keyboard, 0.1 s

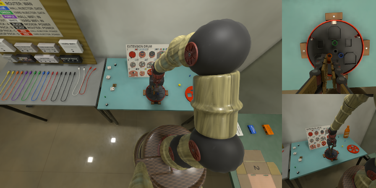R 103 784 424, 0 100 0, 100 0 -2, 7. Base. Camera 860, 0 89 45, 100 0 0

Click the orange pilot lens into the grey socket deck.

> x7
